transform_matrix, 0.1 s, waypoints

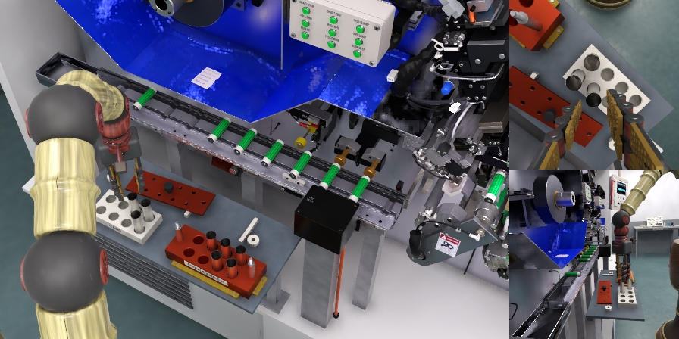R 422 509 121, -1 -1 -100, -88 47 0, 36. Base. Camera -29 -457 1428, 42 47 -78, 73 -68 -2
matrix: -0.473 -0.881 -0.008 0.422 -0.881 0.473 -0.007 0.509 0.010 0.004 -1.000 0.121; gripper: 0.036
base: 0.000 0.000 0.000

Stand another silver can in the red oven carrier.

matrix: -0.477 -0.879 -0.005 0.422 -0.879 0.477 -0.005 0.508 0.007 0.001 -1.000 0.112
base: 0.000 0.001 0.000
